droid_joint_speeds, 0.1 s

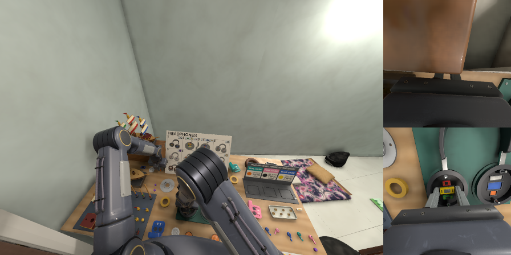R joints -60 67 -19 113 -7 12 58, 325 64 29, 14 0 -99, -1 -100 0, 40. L joints 12 56 -4 86 -29 31 9, 540 289 15, 9 -1 -100, -2 -100 0, 13. Torso joints 583. Base. Camera 58 12 808, 77 9 -63, 12 -99 0

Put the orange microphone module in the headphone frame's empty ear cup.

[-0.02, -0.07, -0.01, 0.03, 0.00, 0.04, -0.01, 0.54, 0.00, -0.05, 0.00, 0.04, 0.00, 0.01, 0.00, 0.91, 0.001, 0.000, 0.000, 0.00]
